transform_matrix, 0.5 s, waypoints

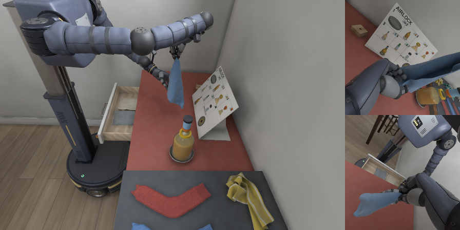R 545 16 1157, 3 17 -99, -98 18 0, 0, tips 13 45 125, 22 53 126, 4 52 127, -13 47 122, -28 49 109. L 511 46 965, 30 -92 -26, -88 -37 30, 16, tips 15 -31 124, 21 -63 126, 4 -63 125, -13 -63 121, -28 -66 109. Base. Camera 492 -847 1572, 5 73 -69, 100 1 8
right matrix: -0.174 -0.984 0.028 0.545 -0.970 0.176 0.169 0.016 -0.171 0.002 -0.985 1.157; gripper: 0.000; thumb: 0.013 0.045 0.125; index: 0.022 0.053 0.126; middle: 0.004 0.052 0.127; ring: -0.013 0.047 0.122; little: -0.028 0.049 0.109
left matrix: 0.370 -0.880 0.297 0.511 -0.137 -0.368 -0.920 0.046 0.919 0.300 -0.257 0.965; gripper: 0.016; thumb: 0.015 -0.031 0.124; index: 0.021 -0.063 0.126; middle: 0.004 -0.063 0.125; ring: -0.013 -0.063 0.121; little: -0.028 -0.066 0.109
base: 0.000 0.000 0.000

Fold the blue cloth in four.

right thumb: 0.017 0.063 0.119; index: 0.021 0.044 0.122; middle: 0.005 0.045 0.123; ring: -0.013 0.048 0.121
left matrix: 0.370 -0.880 0.297 0.515 -0.137 -0.368 -0.919 0.029 0.919 0.299 -0.257 0.962; thumb: 0.015 -0.031 0.125; middle: 0.004 -0.063 0.126
